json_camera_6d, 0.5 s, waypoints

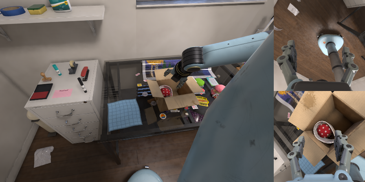R 189 -60 612, 0 20 98, 78 61 -12, 73. L -488 202 212, 0 66 75, 60 -60 53, 104. Camera 642, 0 -66 -75
{"right": {"position": [0.189, -0.060, 0.612], "rotation": [0.624, -0.766, 0.155, 0.781, 0.612, -0.125], "gripper": 0.073}, "left": {"position": [-0.488, 0.202, 0.212], "rotation": [-0.798, -0.452, 0.398, 0.602, -0.599, 0.528], "gripper": 0.104}}

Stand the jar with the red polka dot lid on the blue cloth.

{"right": {"position": [0.189, -0.008, 0.705], "rotation": [0.696, -0.619, 0.364, 0.712, 0.529, -0.461], "gripper": 0.073}, "left": {"position": [-0.488, 0.202, 0.212], "rotation": [-0.798, -0.452, 0.398, 0.602, -0.599, 0.528], "gripper": 0.104}}
